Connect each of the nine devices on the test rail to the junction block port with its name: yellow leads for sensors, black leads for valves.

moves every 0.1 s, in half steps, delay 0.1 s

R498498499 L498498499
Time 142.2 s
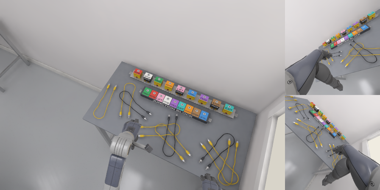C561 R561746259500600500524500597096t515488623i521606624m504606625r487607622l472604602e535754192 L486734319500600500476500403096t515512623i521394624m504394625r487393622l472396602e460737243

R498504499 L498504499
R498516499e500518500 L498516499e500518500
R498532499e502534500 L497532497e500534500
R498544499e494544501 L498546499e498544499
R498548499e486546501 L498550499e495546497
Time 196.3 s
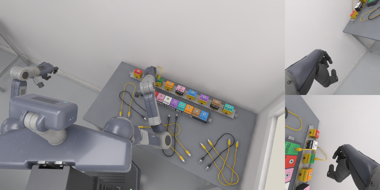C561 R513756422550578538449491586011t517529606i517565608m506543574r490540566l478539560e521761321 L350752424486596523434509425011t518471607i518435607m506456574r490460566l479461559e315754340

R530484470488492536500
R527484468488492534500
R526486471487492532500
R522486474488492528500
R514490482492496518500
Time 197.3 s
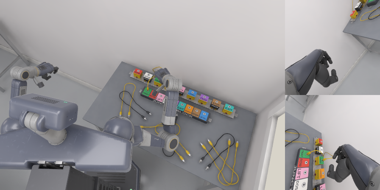C561 R521752412513595528446483582011t517529606i517565608m506543574r490540566l478539560e526756319 L350752424486596523434509425011t518471607i518435607m506456574r490460566l479461559e315754340

hold
R500498498500500500500
B500499499
B499494492
B496484478
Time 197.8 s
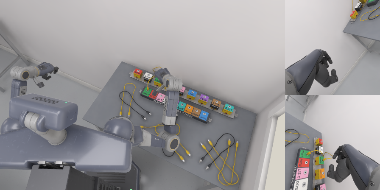C561 R523751411513595528447483583011t517529606i517566608m506543574r490540566l478539560e528755317 L351752425486596524434509426011t518471607i518435607m506456574r490460566l479461559e317754341

B493473462
B490464448
B488457439
B487452433
B487452432
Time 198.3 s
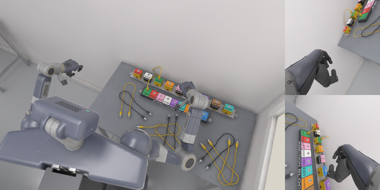C561 R566752380518595525465483592011t517529606i517565608m506543574r490540566l478539560e551755287 L401752428491596526420508441011t518471607i518435607m506456574r490460566l479461559e349754354

B487454434
B488459441
B490466451
B493475464
B496485478
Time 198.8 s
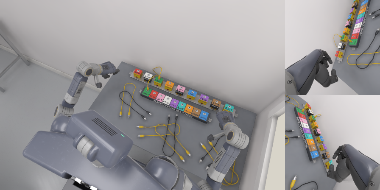C561 R603752337523595521485482597011t517529606i517565608m506543574r490540566l478539560e568755252 L452751420496596527409508459011t518471607i518435607m506456574r490460566l479461559e383754359

hold
hold
hold
hold
hold
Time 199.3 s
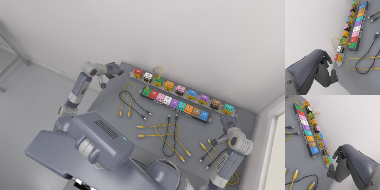C561 R602752338524595520486483598011t517529606i517566608m506543574r490540566l478539560e569755250 L452752421497596527409509460011t518471607i518435607m506456574r490460566l479461559e386754359

hold
hold
hold
hold
L503500495
